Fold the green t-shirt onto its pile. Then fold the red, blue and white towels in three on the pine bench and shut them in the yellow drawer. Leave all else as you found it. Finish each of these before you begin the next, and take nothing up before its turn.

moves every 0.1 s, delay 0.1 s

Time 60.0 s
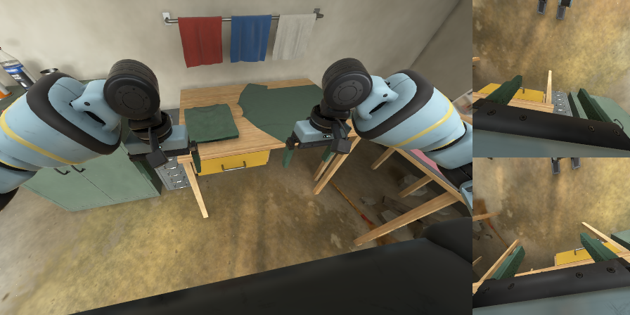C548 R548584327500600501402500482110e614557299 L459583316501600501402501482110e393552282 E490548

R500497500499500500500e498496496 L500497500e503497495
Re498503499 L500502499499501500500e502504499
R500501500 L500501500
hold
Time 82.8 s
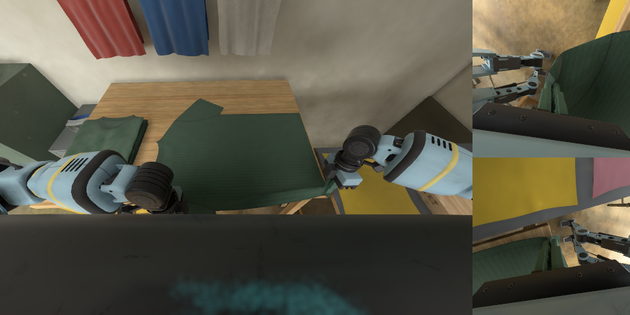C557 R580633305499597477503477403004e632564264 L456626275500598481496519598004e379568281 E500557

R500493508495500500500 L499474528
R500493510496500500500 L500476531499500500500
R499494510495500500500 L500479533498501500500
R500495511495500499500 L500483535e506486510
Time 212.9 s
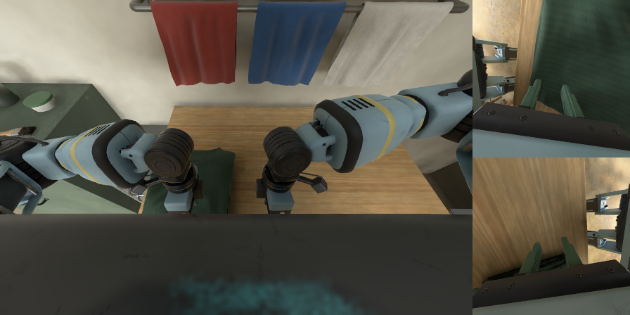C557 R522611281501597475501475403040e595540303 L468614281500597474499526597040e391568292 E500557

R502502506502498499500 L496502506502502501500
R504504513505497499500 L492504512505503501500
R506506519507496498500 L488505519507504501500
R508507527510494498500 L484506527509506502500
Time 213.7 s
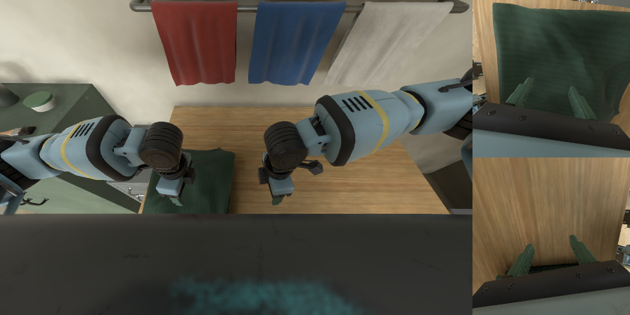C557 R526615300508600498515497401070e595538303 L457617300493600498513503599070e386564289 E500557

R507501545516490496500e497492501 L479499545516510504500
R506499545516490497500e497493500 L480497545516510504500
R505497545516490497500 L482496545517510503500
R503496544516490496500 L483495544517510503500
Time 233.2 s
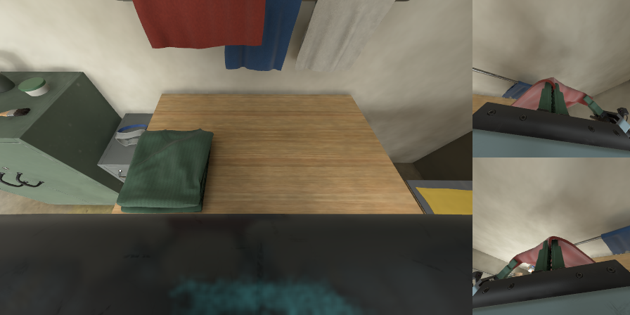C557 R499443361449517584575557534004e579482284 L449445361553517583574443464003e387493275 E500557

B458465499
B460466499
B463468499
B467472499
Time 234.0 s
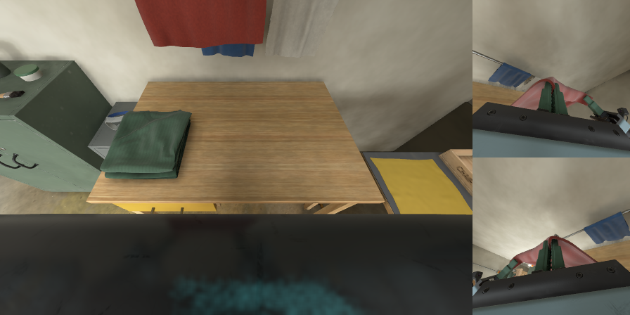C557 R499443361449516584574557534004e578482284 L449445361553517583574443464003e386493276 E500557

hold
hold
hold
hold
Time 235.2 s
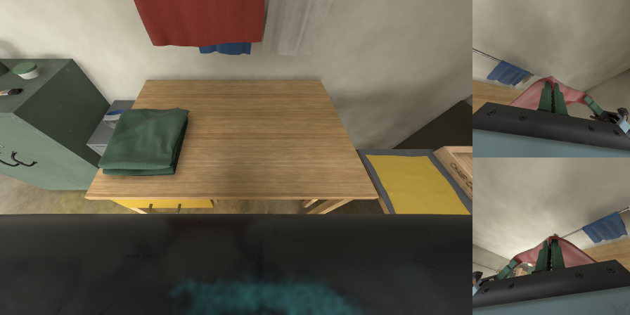C557 R499443361449517584575557534004e579482284 L449445361553517583574443464003e387493275 E500557

R501501499 L501501499
R503503498499500500500 L503503498499500500500
R507505496497500500500 L506505496497500500500
R510508494496500500500 L509507494496500500500
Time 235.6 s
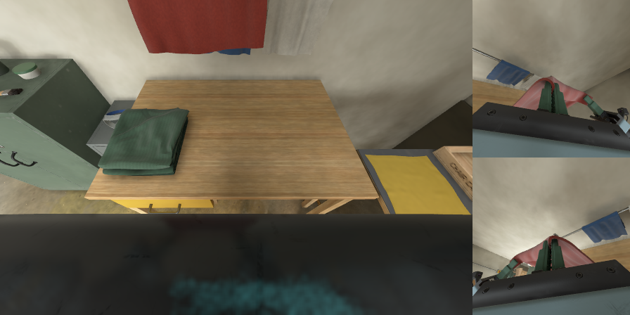C557 R500444360449517584575558534004e580482284 L450445360553517583574443464003e387493275 E500557

R513511492495500500500 L513511492495499500500
R516514490494500500500 L516515490494499500500
R519517488493500500500 L519517487493500500500e501502503
R521520486491500500500e523512501 L521520486492500500500e503502505
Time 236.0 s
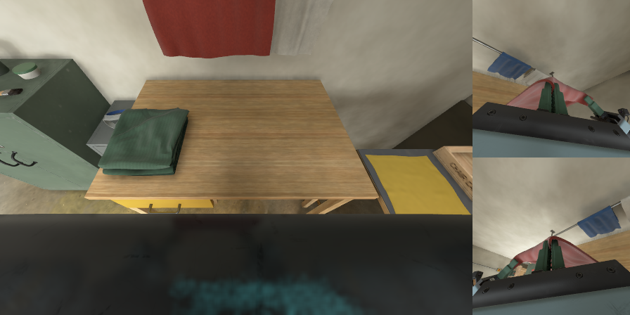C557 R505448357449523583575560530004e586484283 L455450357553523582574440469003e387493275 E500557

R524524484490500500500e524515501 L524524484490499500500
R525528483489500500500e526514497 L525528483489499500500
R525530481488500500500e527512494 L525530481488500500500
R522529480488499500500e525511493 L523530479488500500500
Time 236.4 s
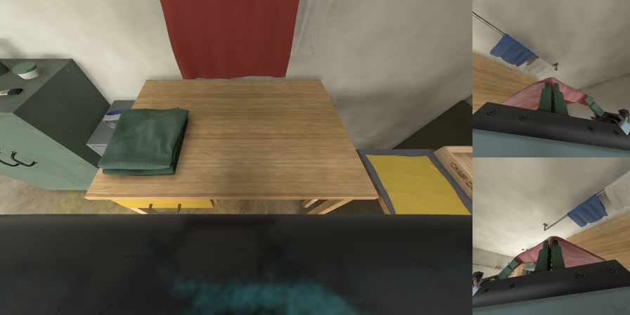C557 R515458350449533579574563522004e597489282 L465460350552533578574437478003e388493276 E500557

R518531480488499500500 L518532480488500501500
R515534482487500500500 L514534481487499501500
R510533481487500500500 L510533482488499500500
R506534481487500500500 L506534482488500500500
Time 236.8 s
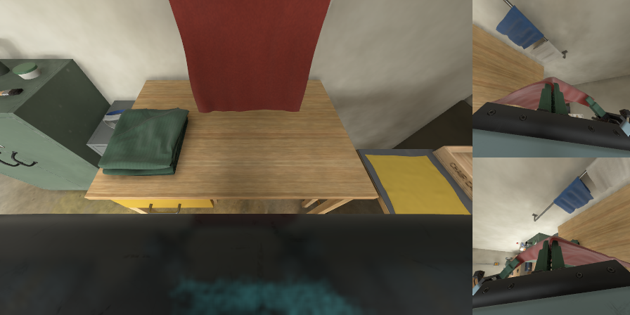C557 R524472342448546572574566511004e607495279 L473473342552547572574434489003e388493276 E500557

R503534481488500500500e512508496 L503534481487500500500e493506498
R501535482487500500500e511507496 L501534481487500500500e492506497
R501535481487500500500 L500535481487500500500e491508498
R501536482487500500500 L500537482487500500500e491510499
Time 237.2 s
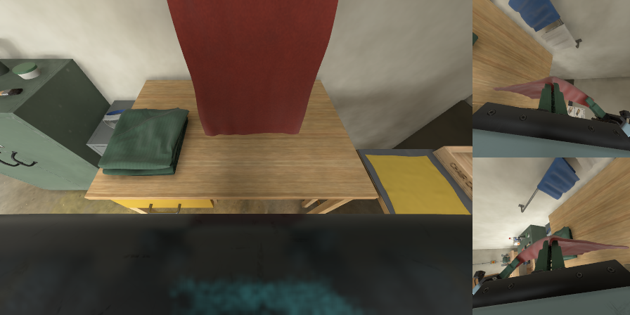C557 R525487334448558562574567499004e613499278 L475488334552559562574433501003e385496276 E500557

R500538482487500500500 L500538482487500500500
R500538482487500500500 L500537482488500500500
R500537482488500499500 L499537482488500501500
R500536483488500499500e508509498 L499537483488500501500
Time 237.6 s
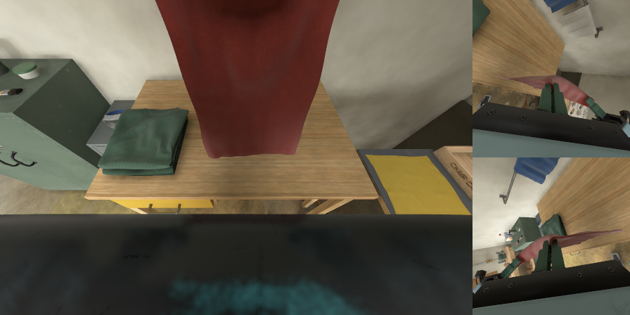C557 R525502326448569550574566487004e617504277 L475504326552569551574434513003e381501276 E500557

R500534484489500500500 L499534485489500500500
R500530486490500500500 L500530486490500500500
R500527488492500500500 L500527488492500500500e494507498
R500522491493500500500 L500522490493500500500
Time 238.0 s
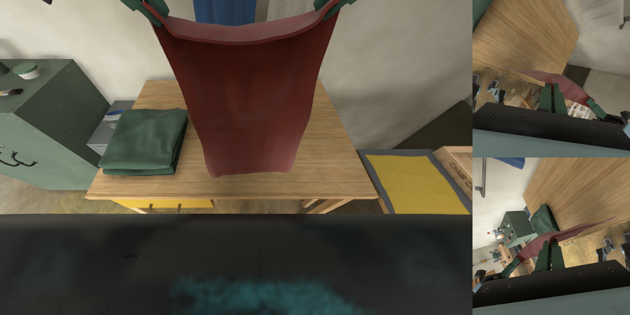C557 R525517319448576539574563477004e620509277 L475519319552576539574437524003e378506276 E500557

R500518492494500500500 L500517492494500500500
R500514493495500500500 L499514494495500500500
R500509496 L499510496
R500506498498500500500 L500506498498500501500
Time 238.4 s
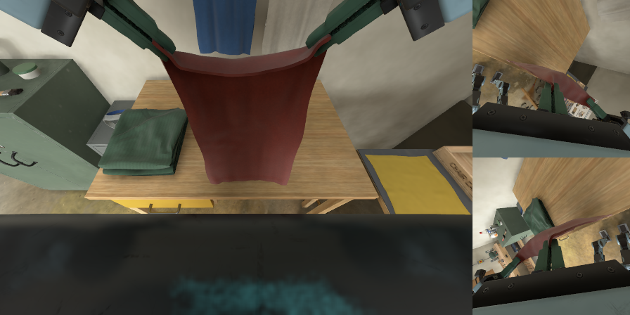C557 R525525315448579532574561472004e621512277 L475527315552579532574439529003e376508276 E500557

hold
hold
L500500500
hold
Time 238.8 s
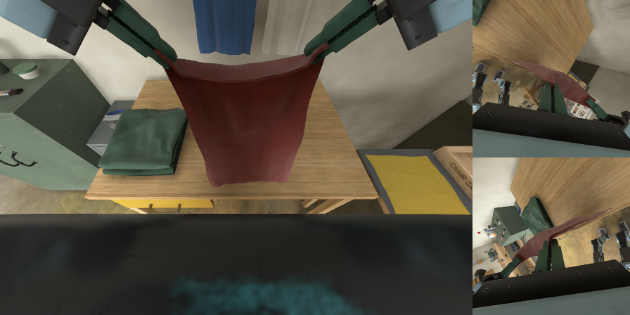C557 R525527315448579531574560471004e622513277 L475528315552580531575440530003e376509276 E500557

hold
hold
hold
hold
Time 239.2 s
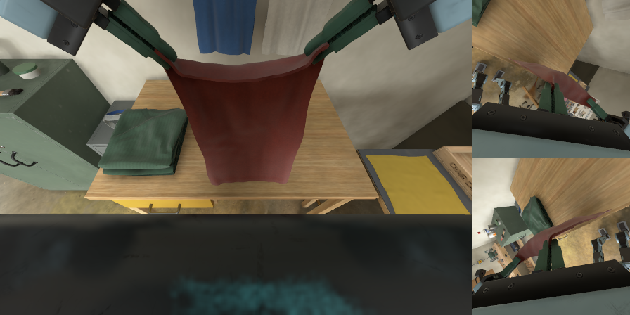C557 R525527315448579531574560471004e622513277 L475528315552580531574440530003e376509276 E500557

hold
hold
hold
hold
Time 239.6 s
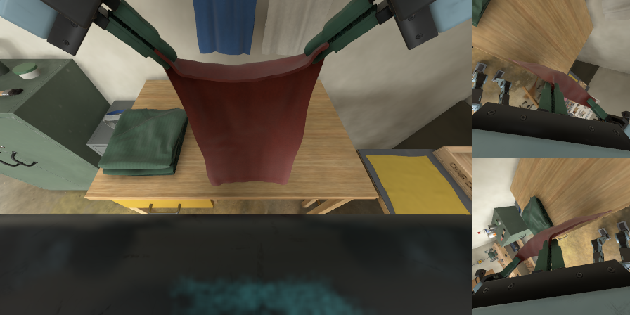C557 R525527315448579531574560471004e622513277 L475528315552580531574440530003e376509276 E500557

hold
hold
hold
R500503500 L500501500
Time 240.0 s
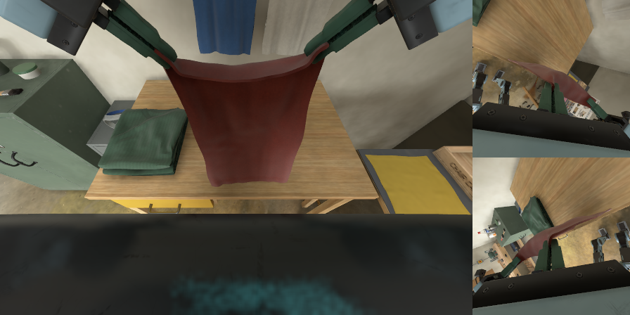C557 R525527315448579531574560471004e622513277 L475528315552580531574440530003e376509276 E500557

R500506500 L500503500
R501512500e503502497 L500506500499499500500
R501516500498500500500 L500509500
R501521500 L500514501498500499500
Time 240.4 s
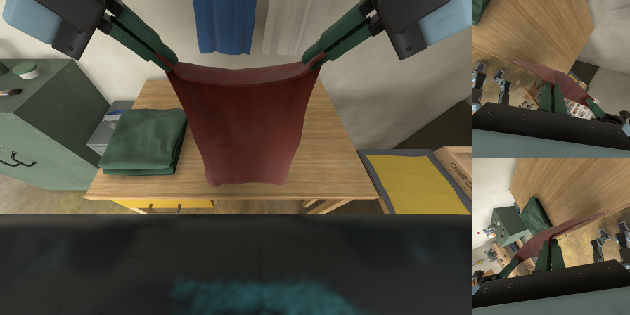C557 R525530315448579531574560471004e622513277 L475530315552580531574440531003e376509276 E500557

R500525501498501499500 L500517502498500499500
R500529505497501499500 L499523506497500500500e497507501
R500530509 L499528509e498508502
R501529514 L500529514e500512506
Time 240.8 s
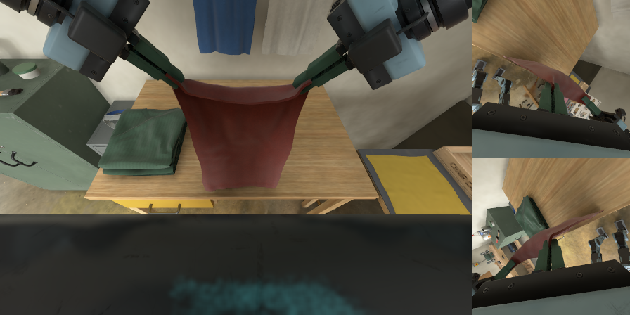C557 R525542316448581528575558468004e623518278 L475539316552581528574441532003e375513277 E500557

R501528518499500500500 L500528518499499500500
R500525522 L500525522
R500524526 L500523526
R500522528 L500521528
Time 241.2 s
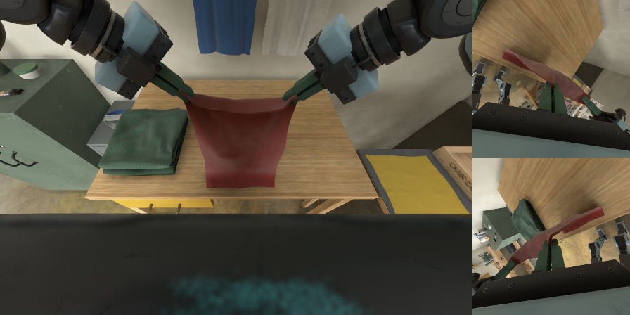C557 R525554325448581527575558468004e623524280 L475551325552581527574441533003e375519280 E500557

R501522529 L500521529
R500522528e493508509 L500521529e506508510
R500522527 L500522528
R500523526 L500523526501500500500
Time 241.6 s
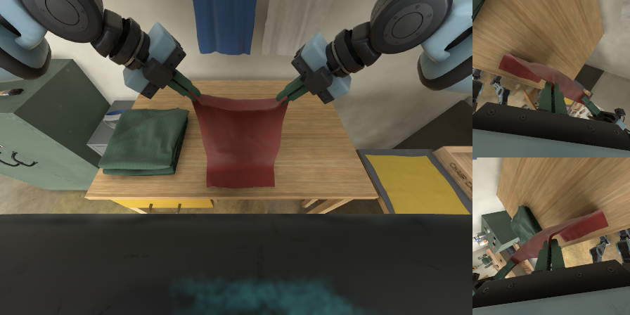C557 R525563337448581527575558468004e620528284 L475560337552581527574441533003e378523285 E500557

R501524525501500500500 L500523525
R501524525 L500523525
R500524525501501500500 L500523525
R500524525 L500524525
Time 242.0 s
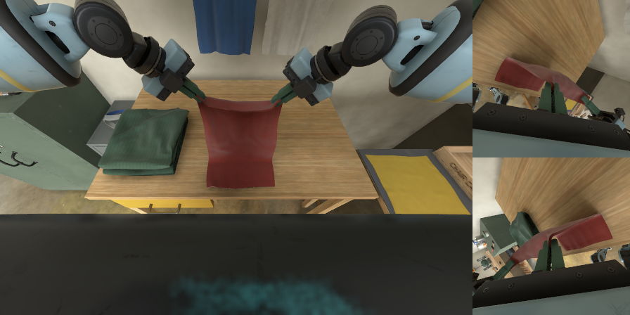C557 R526573348448581527574559468004e617534288 L475570348552581528574441533003e381528289 E500557

R500524524e490509509 L499524526501500500500e509510509
R501524525e489508509 L499524526e510510509
R501524525501500499500 L500524525501499500500e511512509
R500525525 L501523525e512513509
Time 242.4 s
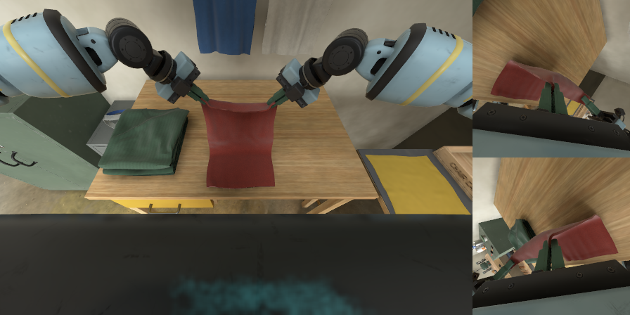C557 R526583359448581528574559468004e613538293 L475581359552581528574441532003e386534293 E500557

R500525524501501500500 L500524525501499500500e512513509
R500524524501501500500 L500524525501500500500e513514509
R501524525501500500500 L500524525502500500500e514515509
R500523526502500500500 L500522526e516514509
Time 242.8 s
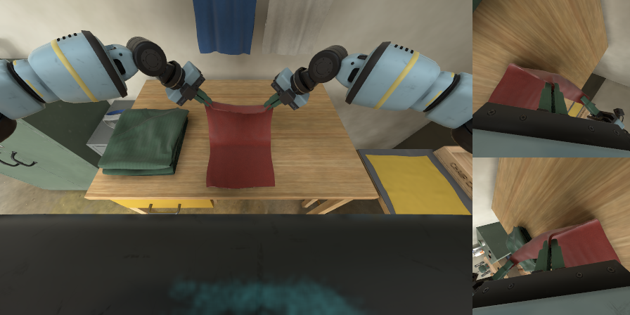C557 R526594369448581529575559469004e607544297 L475591369552580529574441531003e391539298 E500557

R500525524 L500524525e518515509
R500523523 L500522525501499500500e518515508
R500522523501501500500 L500521524e518515507
R500519520 L500519520501500500500e517513506
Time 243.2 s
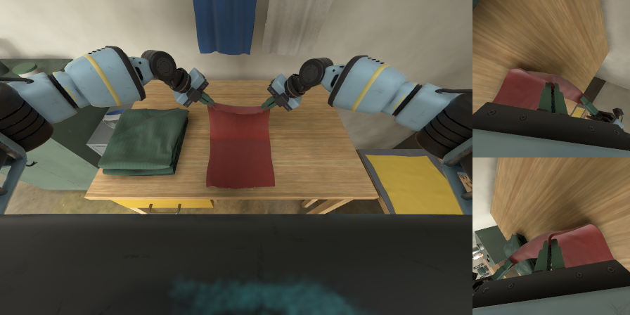C557 R526604380448580530574560470004e599550301 L475601380552580530574440531003e399546301 E500557

R500516517501500499500 L500517517501500500500e516511505
R501512514501500499500 L500512515
R501511511 L500510511501500500500
R500507507 L500506507
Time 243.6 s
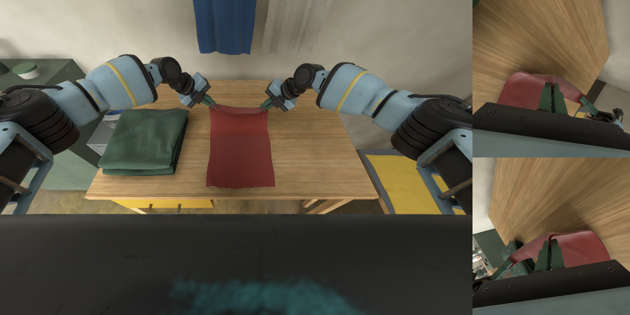C557 R526611387448580531575560471004e591555303 L475608387552579531574440530003e406551304 E500557

R500504504 L499505504
hold
hold
R500500500 L501499500
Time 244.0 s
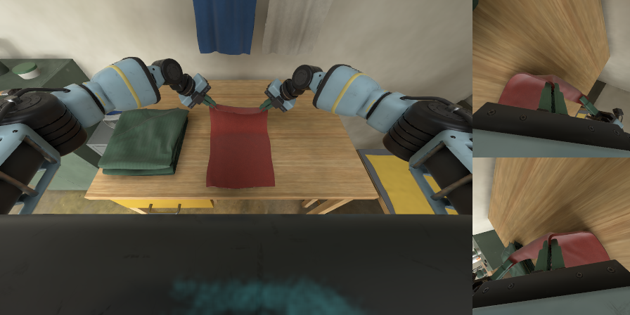C557 R526612388448580531575560471004e589556304 L475610388552579531574439530003e409553305 E500557

hold
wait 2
R500500498 L500501498
R501501496 L500502495
R502502491499500500500 L500503490498499500500
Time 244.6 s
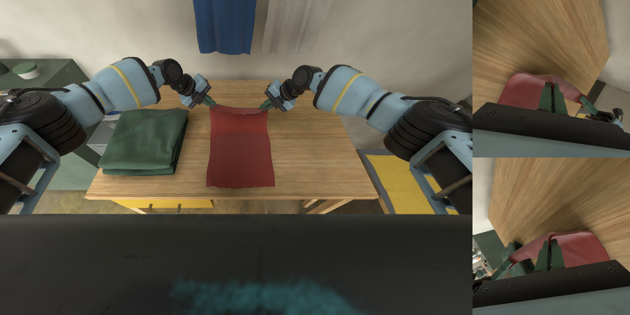C557 R526613388448580531575560471004e589556304 L475610388552579531574439530003e408553305 E500557

R502503487498500501500 L501504485497499500500
R502505483497500501500 L501507481497500500500
R503507480496500500500 L502510478496501501500
R503510480496500500500 L502513478496500500500e489499495
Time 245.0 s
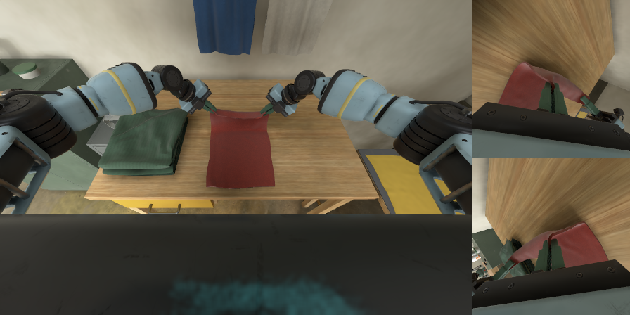C557 R527614382448580529574559469004e594557302 L475612381552580529574441532003e404553303 E500557

R503512481 L502514478
R504514482498500500500 L501517479498500500500
R504515482498500500500e511501494 L501519479
R504517483498500500500 L501519481498500500500
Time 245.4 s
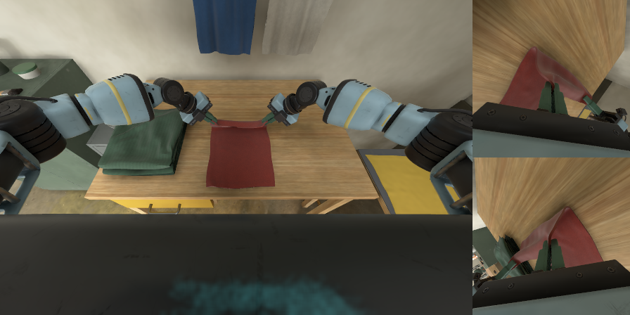C557 R528619374448581526574558467004e599558299 L476619372552581526574442534003e399554301 E500557

R503517484498500500500 L501520481498500500500
R502518484 L501521482
R502517485 L500521483
R502518485 L500521484
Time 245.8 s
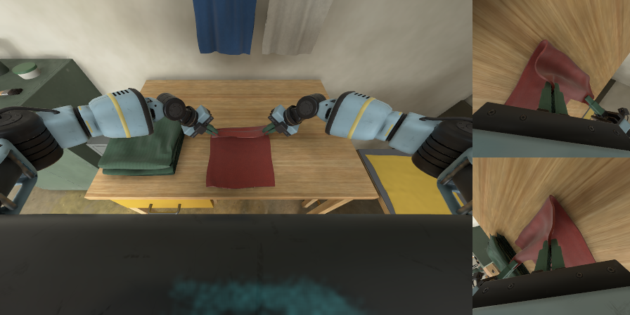C557 R529627367448582524574558466004e603560296 L477627364552582525574442534003e396557299 E500557

R502518486 L500520486
R501516489 L500518488
R502513492 L500515491e500502499
R501508494 L500510494499499501500e501500500
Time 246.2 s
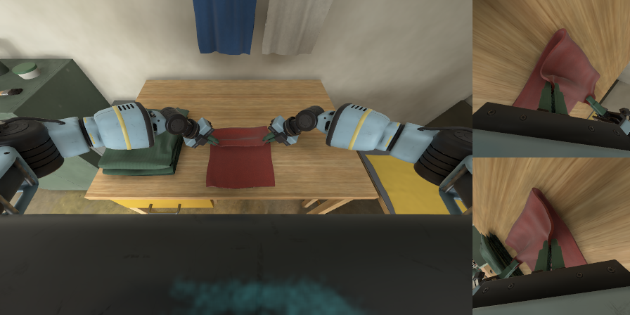C557 R530634362448582524574558466004e605564294 L477635358552581525574442534003e395561297 E500557

R501505496 L500505497e501501500
Le500501500
R500501500 L499501500500500500500
hold
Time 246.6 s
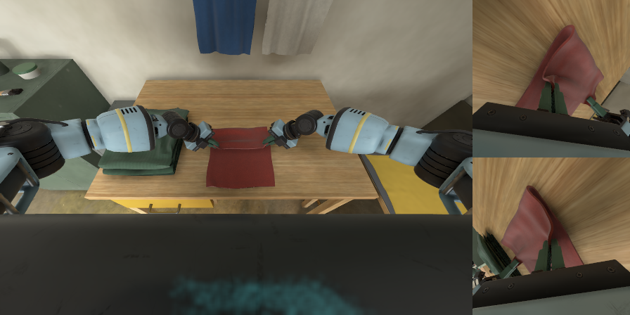C557 R530636360448582524574558466004e606565293 L477637357552582525574443535003e395561297 E500557

hold
hold
R501500500500501500526 L500500500500500500527
hold
L500499500
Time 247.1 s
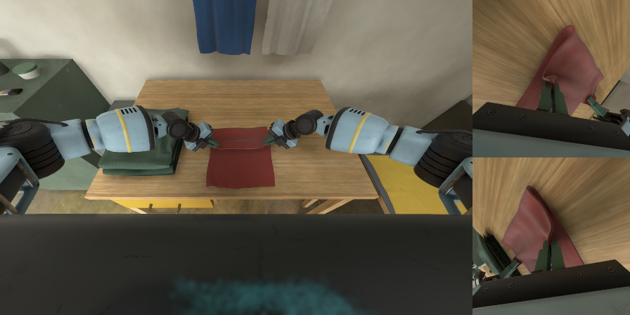C557 R530636361448582525574558466009e606565293 L477638357552582525574442535010e395561297 E500557

R499499500
hold
R500498500 L500499500
R500497500 L500498500
